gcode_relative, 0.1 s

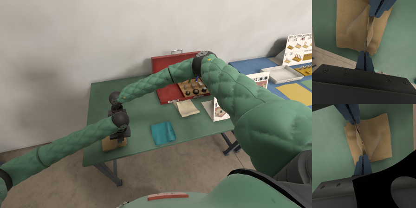R 634 113 50, -31 19 -93, -6 97 22, 2. L 529 107 53, -1 22 -98, 5 -97 -22, 3. Base. Head -14 49. Camera 142 -18 795, 63 -16 -76, -25 -97 0

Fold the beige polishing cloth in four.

T1 G91 G1 X-0.3 Y-2.9 Z-3.5 A0.2 B0.0 C0.0 S1.9
T2 G91 G1 X0.1 Y-2.4 Z-3.7 A0.2 B0.0 C0.0 S0.0
